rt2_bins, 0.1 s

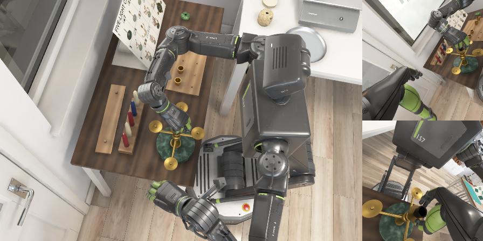R 342 8 234, 1 0 -100, -91 41 -1, 38, tips 14 20 124, 24 73 125, 6 73 125, -10 40 66, -21 39 59. L 361 323 400, 0 0 -100, -76 64 0, 96, tips 15 12 123, 21 -106 124, 4 -106 125, -13 -107 122, -28 -104 102. Base. Camera 382 533 1448, -4 -41 -91, -100 -1 5

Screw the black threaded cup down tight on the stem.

0 128 128 128 128 128 129 171 129 133 128 128 124 128 128 123 128 128 128 128 128 128 128 128 128 128 128 128 128 0 128 128 128 128 128 128 128 128 128 128 128 128 128 128 128 128 128 128
